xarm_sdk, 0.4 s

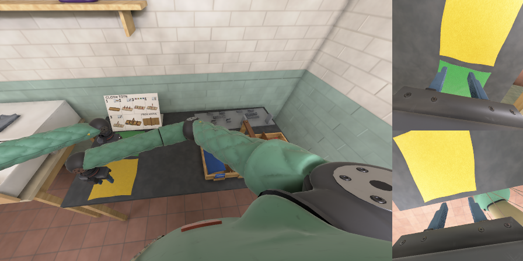R 547 338 159, -1 -1 -100, -24 -97 1, 49. L 750 287 157, 0 0 -100, 24 97 -1, 49. Base. Head -20 48. Camera 140 -19 864, 62 -23 -75, -34 -94 1
right.set_servo_cartesian([547.5, 337.7, 158.5, 179.6, 0.3, -14.0])
right.set_gripper_position(376)
left.set_servo_cartesian([750.0, 287.3, 157.3, -179.7, -0.2, 166.0])
left.set_gripper_position(378)
base.move(0.0, 0.0, 0.0)
head.move(-20.1, 48.0)

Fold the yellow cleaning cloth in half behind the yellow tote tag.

right.set_servo_cartesian([549.0, 365.7, 96.4, 179.7, 0.2, -14.0])
left.set_servo_cartesian([752.4, 316.6, 95.8, -179.8, -0.1, 166.0])
base.move(0.0, 0.1, 0.0)
